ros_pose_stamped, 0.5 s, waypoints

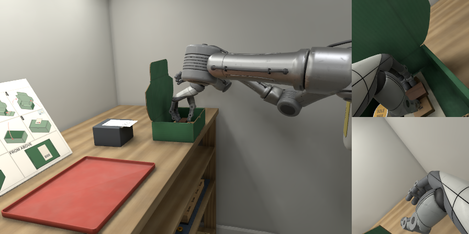R 863 -259 1038, 37 89 -26, 92 -38 0, 37, tips 14 25 134, 25 77 135, 6 78 135, -11 78 131. L 735 -73 899, 2 1 -100, -95 -32 -2, 28, tips 15 -26 134, 25 -70 136, 7 -70 135, -11 -70 132. Base. Camera 87 921 1226, 55 -79 -26, -83 -56 -4
right_pose: {position: {x: 0.8626, y: -0.2592, z: 1.0385}, orientation: {x: -0.662, y: -0.441, z: -0.504, w: 0.337}}
right_gripper: {position: 0.0366}
right_thumb: {thumb_x: 0.0143, thumb_y: 0.0247, thumb_z: 0.1341}
right_index: {index_x: 0.0249, index_y: 0.0774, index_z: 0.1353}
right_middle: {middle_x: 0.0061, middle_y: 0.0776, middle_z: 0.1350}
right_ring: {ring_x: -0.0113, ring_y: 0.0781, ring_z: 0.1310}
left_pose: {position: {x: 0.7348, y: -0.0734, z: 0.8987}, orientation: {x: -0.812, y: 0.584, z: -0.005, w: 0.007}}
left_gripper: {position: 0.0282}
left_thumb: {thumb_x: 0.0145, thumb_y: -0.0257, thumb_z: 0.1337}
left_index: {index_x: 0.0252, index_y: -0.0698, index_z: 0.1356}
left_middle: {middle_x: 0.0069, middle_y: -0.0704, middle_z: 0.1352}
left_ring: {ring_x: -0.0115, ring_y: -0.0696, ring_z: 0.1317}
base: {forward: 0.0000, left: 0.0000, turn_left: 0.000}

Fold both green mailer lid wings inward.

right_pose: {position: {x: 0.8624, y: -0.2598, z: 1.0385}, orientation: {x: -0.662, y: -0.441, z: -0.504, w: 0.337}}
right_gripper: {position: 0.0361}
right_thumb: {thumb_x: 0.0144, thumb_y: 0.0246, thumb_z: 0.1341}
right_index: {index_x: 0.0249, index_y: 0.0772, index_z: 0.1351}
right_middle: {middle_x: 0.0061, middle_y: 0.0775, middle_z: 0.1349}
right_ring: {ring_x: -0.0113, ring_y: 0.0774, ring_z: 0.1311}
left_pose: {position: {x: 0.7224, y: -0.0485, z: 0.9730}, orientation: {x: -0.799, y: 0.595, z: -0.092, w: 0.008}}
left_gripper: {position: 0.0416}
left_thumb: {thumb_x: 0.0134, thumb_y: -0.0210, thumb_z: 0.1337}
left_index: {index_x: 0.0252, index_y: -0.0788, index_z: 0.1356}
left_middle: {middle_x: 0.0069, middle_y: -0.0794, middle_z: 0.1352}
left_ring: {ring_x: -0.0115, ring_y: -0.0796, ring_z: 0.1317}
base: {forward: 0.0001, left: -0.0001, turn_left: 0.000}
